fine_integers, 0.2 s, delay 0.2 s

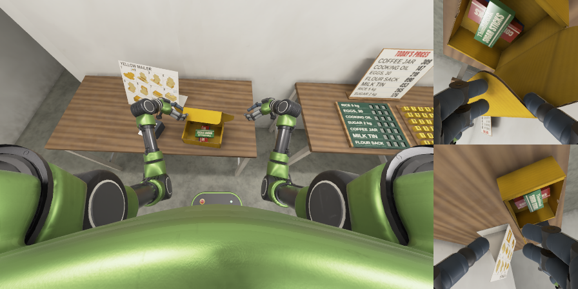R 589 -180 235, 17 70 -69, -92 36 14, 34, tips 0 -26 146, 12 25 146, -12 25 147. L 589 187 235, 16 -70 -69, 92 36 -15, 36, tips 0 27 146, 12 -27 147, -12 -24 146. Base. Head 0 66. Camera 94 0 910, 40 0 -91, 0 -100 0
58859,-17983,23529,-13249,20759,7310,3411,0,-2611,14561,1152,2528,14626,-1152,2491,14680,58873,18687,23509,13311,20785,-7386,3586,0,2736,14606,1151,-2678,14670,-1151,-2441,14603,0,0,0,7,11516

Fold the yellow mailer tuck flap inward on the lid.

59362,-18856,22931,-16138,19759,4226,3426,0,-2618,14556,1152,2539,14620,-1152,2466,14614,59452,19620,22992,16259,19664,-4217,2141,0,2412,14479,1151,-2175,14668,-1152,-2358,14607,-6,-4,-2,1,11514
